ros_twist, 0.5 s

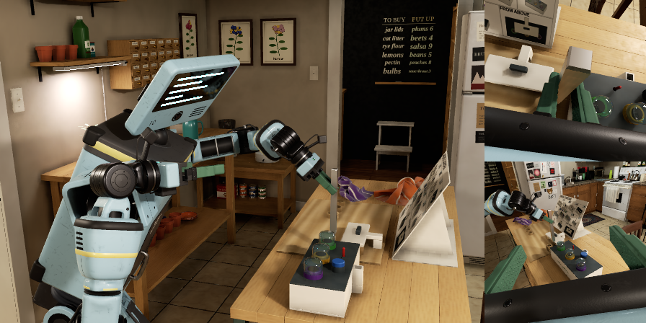R 294 -315 416, 72 69 -7, 69 -71 15, 110. L 619 139 229, 70 -18 -69, -26 -97 -1, 17. Base. Camera 475 -1387 703, -8 97 -24, 100 8 -2

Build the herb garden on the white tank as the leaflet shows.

right_twist: {linear: {x: 0.000, y: 0.000, z: 0.000}, angular: {x: 0.00, y: 0.00, z: 0.00}}
right_gripper: {position: 0.110}
left_twist: {linear: {x: 0.084, y: -0.207, z: 0.052}, angular: {x: -0.01, y: 0.00, z: 0.00}}
left_gripper: {position: 0.001}
cmd_vel: {linear: {x: 0.000, y: 0.000}, angular: {z: 0.000}}
